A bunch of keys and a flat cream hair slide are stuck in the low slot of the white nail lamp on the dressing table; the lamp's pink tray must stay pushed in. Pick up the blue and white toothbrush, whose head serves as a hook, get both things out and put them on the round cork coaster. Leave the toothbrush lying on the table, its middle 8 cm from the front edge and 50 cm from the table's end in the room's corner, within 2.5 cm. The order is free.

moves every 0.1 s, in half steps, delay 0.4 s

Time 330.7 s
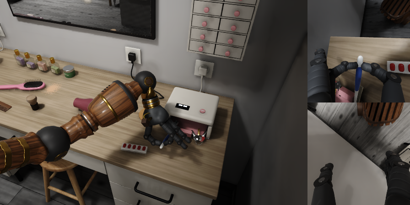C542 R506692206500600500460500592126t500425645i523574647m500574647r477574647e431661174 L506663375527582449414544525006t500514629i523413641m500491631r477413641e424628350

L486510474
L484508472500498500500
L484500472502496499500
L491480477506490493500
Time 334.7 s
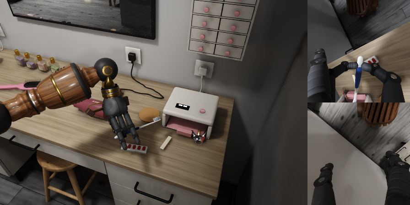C542 R506677206500600500460500592126t500425645i523574647m500574647r477574647e431646173 L467653379514590458451543576005t500514629i523413641m500491631r477413641e387611358

L442518529511536498500
L442518529511536498500
L442518529513536499500
L443520532513536499500
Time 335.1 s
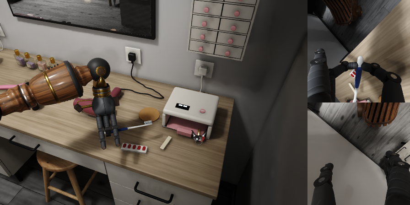C542 R506677206500600500460500592126t500425645i523574647m500574647r477574647e431646173 L454658386504593463474537589005t500514629i523413641m500491631r477413641e380606360

L441524531511534498500
L441528531511532498500
L443530532511528498500
L448534531509524496500
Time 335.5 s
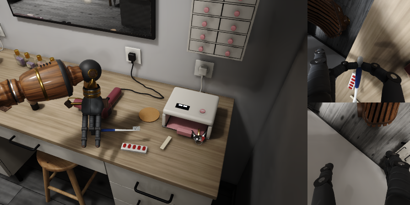C542 R506677206500600500460500592126t500425645i523574647m500574647r477574647e431646173 L441662392496596471500529596005t500514629i523413641m500491631r477413641e373601362

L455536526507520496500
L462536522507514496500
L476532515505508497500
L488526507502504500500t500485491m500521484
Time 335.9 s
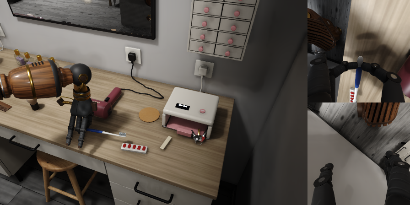C542 R506677206500600500460500592126t500425645i523574647m500574647r477574647e431646173 L429669400492598479523522595005t500514629i523413641m500491631r477413641e366594363

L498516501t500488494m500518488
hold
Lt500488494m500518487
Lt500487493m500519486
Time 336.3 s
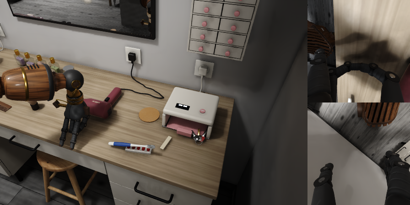C542 R506677206500600500460500592126t500425645i523574647m500574647r477574647e431646173 L422676404493598484532518593000t500510626i523413641m500498627r477413641e362591363

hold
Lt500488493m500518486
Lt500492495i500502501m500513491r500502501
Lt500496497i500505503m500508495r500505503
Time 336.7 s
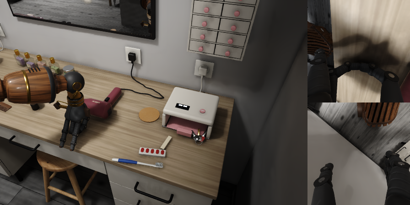C542 R506677206500600500460500592126t500425645i523574647m500574647r477574647e431646173 L422678404492598484532518593000t500509627i523413641m500498629r477413641e363594362

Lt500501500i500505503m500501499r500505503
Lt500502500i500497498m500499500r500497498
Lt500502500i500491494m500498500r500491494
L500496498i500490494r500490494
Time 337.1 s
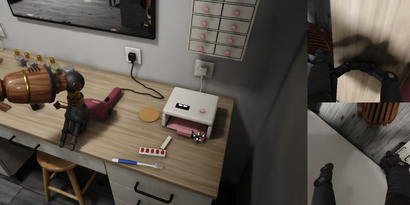C542 R506677206500600500460500592126t500425645i523574647m500574647r477574647e431646173 L422678404492598484532518593000t500509627i523415642m500497629r477415642e363594362

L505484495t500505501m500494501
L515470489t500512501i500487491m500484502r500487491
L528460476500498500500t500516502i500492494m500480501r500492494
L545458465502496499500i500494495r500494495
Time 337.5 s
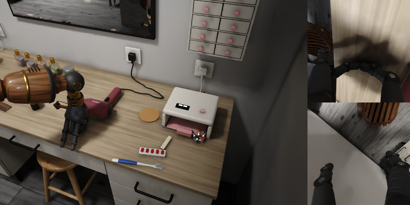C542 R506677206500600500460500592126t500425645i523574647m500574647r477574647e431646173 L422677404492598484532518593000t500511628i523416643m500495630r477416643e363594362

L562470453505494497500t500508501i500493494r500493494
L574484446505490497500t500503500m500497500
L579492443505490497500
L582492441507490497500
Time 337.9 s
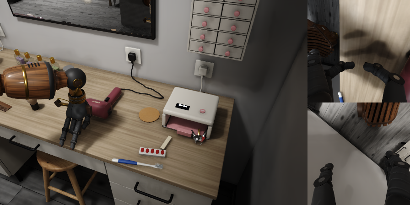C542 R506677206500600500460500592126t500425645i523574647m500574647r477574647e431646173 L426671400493599484531517593024t500522629i523404635m500480631r477404635e362589364

L582490441507490497500t500499500i500499499r500499499
L582490441507490497500m500501500
L582492441507490497500
L577494444507490497500t500499500
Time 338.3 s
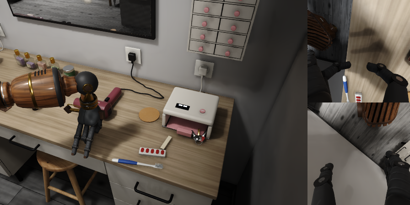C542 R506677206500600500460500592126t500425645i523574647m500574647r477574647e431646173 L443667389496599488525512596034t500527629i523398630m500475631r477398630e366598361

L566500456504492499500
L553506467502496499500
L538512478
L526512487
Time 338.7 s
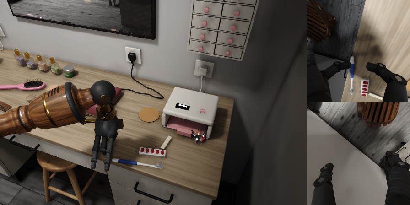C542 R506677206500600500460500592126t500425645i523574647m500574647r477574647e431646173 L460665376498600493518507598033t500526629i523398629m500476631r477398629e380617352

L512508494
hold
hold
L500502500m500501500
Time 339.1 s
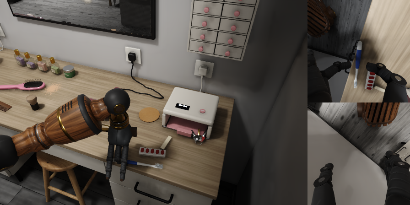C542 R506677206500600500460500592126t500425645i523574647m500574647r477574647e431646173 L471667370499600495515505599032t500526629i523398629m500476631r477398629e393627343

L502514499500502500500t500499499m500503499
L504528499500504500500t500495498i500504503m500509497r500504503
L504536499500504500500t500498499i500501500m500503499r500501500
L504536499t500495498i500504503m500508497r500504503
L502528500t500501501i500497498m500496502r500497498
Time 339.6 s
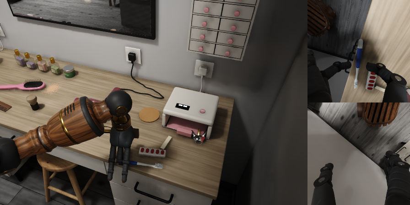C542 R506677206500600500460500592126t500425645i523574647m500574647r477574647e431646173 L472668369499600495515505599032t500526629i523398629m500476631r477398629e394628341

L500520500t500501501i500498499r500498499
L498512500i500497498m500495502r500497498
hold
hold
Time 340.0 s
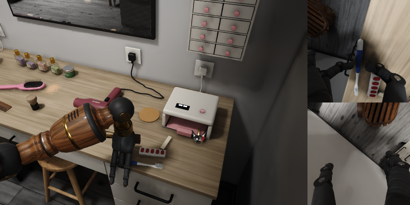C542 R506677206500600500460500592126t500425645i523574647m500574647r477574647e431646173 L473675369499600494518506598024t500523628i523400631m500482629r477400631e396631338

hold
hold
L500500500
hold
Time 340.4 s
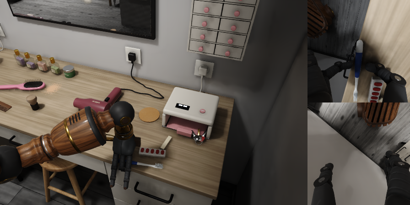C542 R506677206500600500460500592126t500425645i523574647m500574647r477574647e431646173 L473678369499600495518505598028t500524629i523397629m500478631r477397629e396631337

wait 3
Lt500494500m500505500
hold
Lm500505500
Lm500505500
Lt500498500m500505500
Lt500498500m500505500
Lt500497500m500505500
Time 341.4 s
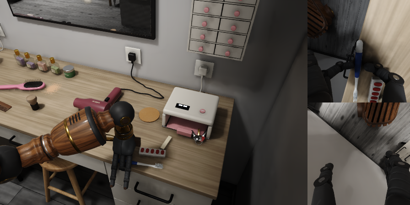C542 R506677206500600500460500592126t500425645i523574647m500574647r477574647e431646173 L473678369499600495518505598020t500520629i523397629m500482631r477397629e396631337

Lt500496500m500505500
L500500500t500501500m500501500
Lt500499499i500501501m500503498r500501501
L500502500500502500500t500497497i500504504m500506496r500504504
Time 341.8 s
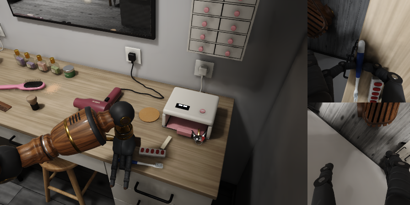C542 R506677206500600500460500592126t500425645i523574647m500574647r477574647e431646173 L473678369499600495518505598013t500517629i523397629m500487631r477397629e396631337

Lt500495497i500508507m500508495r500508507
Lm500507496
Lt500495498i500507505m500507497r500507505
Li500507505r500507505
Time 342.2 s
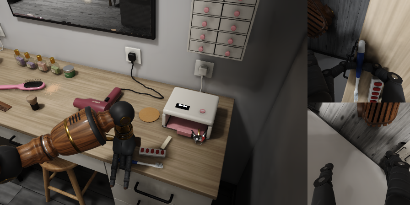C542 R506677206500600500460500592126t500425645i523574647m500574647r477574647e431646173 L473678369499600495518505598011t500517629i523397629m500488631r477397629e396631337

hold
Li500507504r500507504
hold
Li500506503r500506503
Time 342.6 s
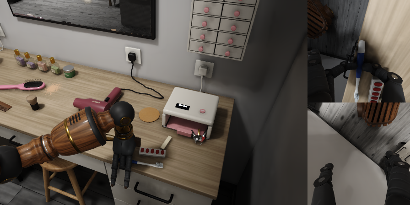C542 R506677206500600500460500592126t500425645i523574647m500574647r477574647e431646173 L473678369499600495519505598009t500516629i523406637m500490629r477406637e396632337

Li500506503r500506503
Lt500495497i500506503r500506503
L498492501i500506503r500506503
L497480503
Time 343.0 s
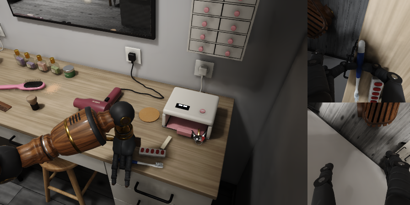C542 R506677206500600500460500592126t500425645i523574647m500574647r477574647e431646173 L473678369499600495519505598009t500516629i523414641m500490629r477414641e396632337

L483472512
L462474524500502500500
L441482533
L432490537498504500500
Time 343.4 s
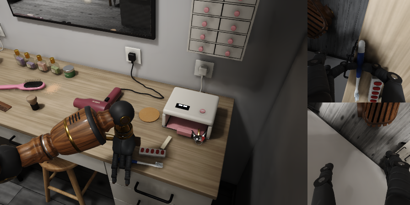C542 R506677206500600500460500592126t500425645i523574647m500574647r477574647e431646173 L472677369499600495518505598008t500516628i523420644m500490630r477420644e396631337

L429494541498504500500
L430496543498504500500
L432498546500504500500
L436502547500504500500
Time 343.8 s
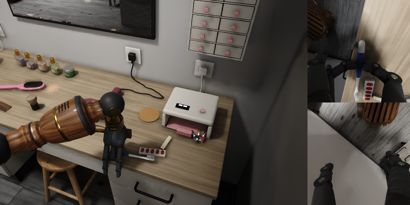C542 R506677206500600500460500592126t500425645i523574647m500574647r477574647e431646173 L463673375499600495520505598008t500516628i523421645m500490630r477421645e387626344

L440504547498504500500
L441504550
L443504550500502500500
L445506551500504500500
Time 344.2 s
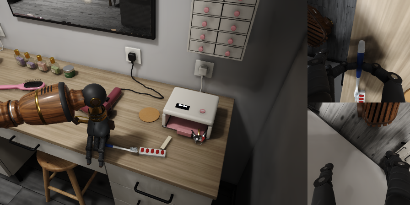C542 R506677206500600500460500592126t500425645i523574647m500574647r477574647e431646173 L448672385499600495523506597008t500516628i523421645m500490630r477421645e371611354

L453508542
L466514529500502500500
L482518516
L493520504
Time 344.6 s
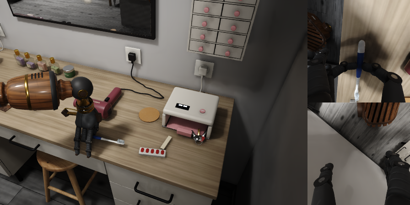C542 R506677206500600500460500592126t500425645i523574647m500574647r477574647e431646173 L436673396499600494525506597008t500516628i523421645m500490630r477421645e363596361

L500514500
hold
hold
hold
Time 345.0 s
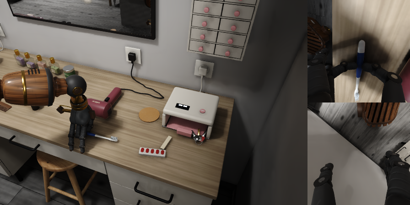C542 R506677206500600500460500592126t500425645i523574647m500574647r477574647e431646173 L429677401499600493526507596008t500516628i523421645m500490630r477421645e361591362

Lt500497499m500503499
Lt500501500m500501500r500501500
Lt500502500m500499500r500501500
Lt500503500m500497500r500500501
Lt500504500m500496500r500500501
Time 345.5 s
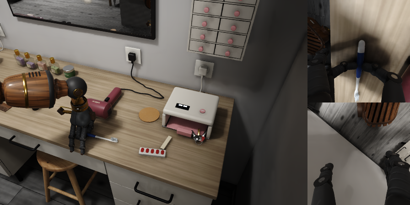C542 R506677206500600500460500592126t500425645i523574647m500574647r477574647e431646173 L430678401499600493527507596008t500516628i523421645m500490630r477420644e361594361

Lt500508500i500493497m500490500r500495497
Lt500506500i500486492m500490500r500489493
Li500485491r500484490
Li500487491r500485490
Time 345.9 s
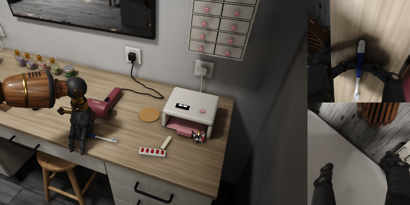C542 R506677206500600500460500592126t500425645i523574647m500574647r477574647e431646173 L430678401499600494527507596012t500518628i523421645m500488630r477419644e361594361

Li500488491m500499501r500489492
Li500491493r500494495
hold
Lr500497497
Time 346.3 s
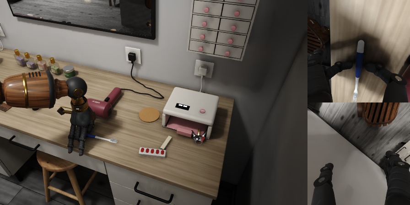C542 R506677206500600500460500592126t500425645i523574647m500574647r477574647e431646173 L430678401498600494526507596028t500524628i523409638m500478630r477407637e361594361

hold
Li500499499
Lr500497497
Lr500497497
Lr500497497
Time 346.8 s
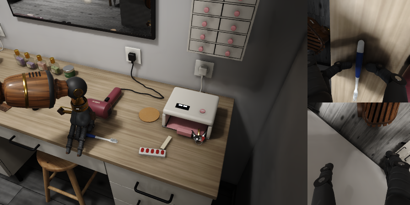C542 R506677206500600500460500592126t500425645i523574647m500574647r477574647e431646173 L430678401498600494526507596029t500524628i523399630m500478631r477399630e361594361

hold
L500490498t500507501m500493500r500497498
L502476499
L514462495r500496496
L531454489t500503500r500498498
L554462480500498500500
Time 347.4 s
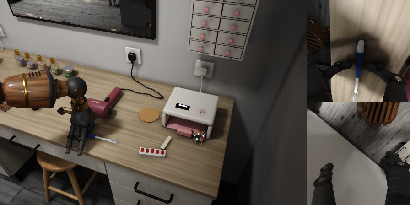C542 R506677206500600500460500592126t500425645i523574647m500574647r477574647e431646173 L430678401498600494526507596029t500524628i523398629m500478631r477401632e361594361

L576478473502494500500
L592490468502494500500
L597492465502496500500
L595492465502494500500
